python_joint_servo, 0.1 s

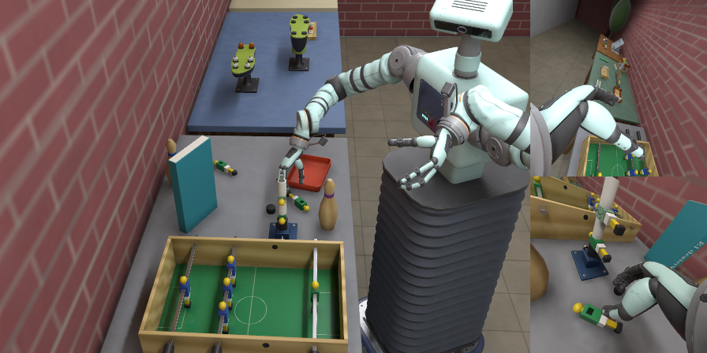R joints 29 52 -37 115 65 -69 68, 450 -155 90, -7 33 -94, 98 20 0, 39, tips 12 14 104, 20 65 105, 5 65 105. L joints -4 107 43 123 -140 89 -50, 441 385 534, 91 -33 -27, -25 -93 29, 81, tips 13 10 103, 18 -89 104, 3 -89 105. Torso joints 339. Base. Camera 958 1154 1185, -24 -76 -60, -95 32 -3
right.servo_j([0.509, 0.900, -0.647, 2.008, 1.127, -1.202, 1.187])
right.gripper.move(0.039)
right.move_thumb(0.012, 0.014, 0.104)
right.move_index(0.020, 0.065, 0.105)
right.move_middle(0.005, 0.065, 0.105)
left.servo_j([-0.073, 1.870, 0.745, 2.149, -2.439, 1.552, -0.867])
left.gripper.move(0.081)
left.move_thumb(0.013, 0.010, 0.103)
left.move_index(0.018, -0.089, 0.104)
left.move_middle(0.003, -0.089, 0.105)
torso.move(0.339)
base.move(0.000, 0.000, 0.000)

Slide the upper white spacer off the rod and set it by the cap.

right.servo_j([0.607, 0.882, -0.622, 2.023, 1.145, -1.364, 1.429])
right.move_thumb(0.013, 0.013, 0.104)
